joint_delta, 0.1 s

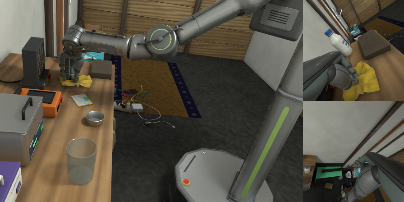R joints 132 14 22 15 -114 20, 672 -22 1725, 0 0 -100, 100 0 0, 114, tips 18 -13 147, 25 124 148, 5 125 149, -15 125 145, -33 123 122. L joints 35 34 44 63 -65 -64, 730 482 819, 0 0 -100, -75 66 0, 0, tips 18 -42 149, 25 -59 149, 5 -60 150, -15 -64 145, -33 -63 130. Torso joints 841. Camera -11 1275 1365, 36 -79 -50, -86 -49 17

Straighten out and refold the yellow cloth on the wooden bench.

R505500485499509498500t500500500 L502499489504504491500t501486495i499505498m500503498r500506500l500504499
